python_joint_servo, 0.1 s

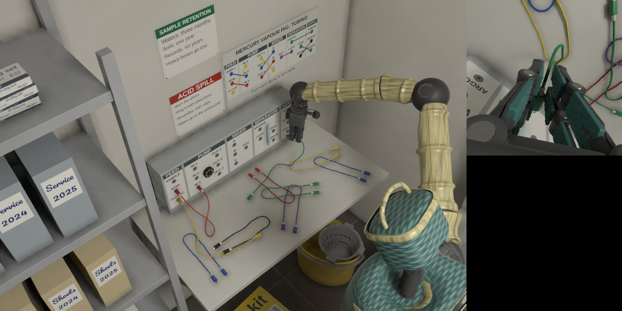R joints 138 42 27 87 -52 -66 -6, 816 -427 156, 5 3 -100, -41 91 0, 13. Torso joints 577. Base. Camera -166 687 1539, 56 -44 -71, -67 -74 -7
arm.servo_j([2.402, 0.730, 0.470, 1.527, -0.910, -1.152, -0.096])
arm.gripper.move(0.013)
torso.move(0.577)
base.move(0.000, 0.000, 0.000)

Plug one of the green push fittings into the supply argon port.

arm.servo_j([2.382, 0.728, 0.432, 1.498, -0.910, -1.115, 0.038])
arm.gripper.move(0.000)
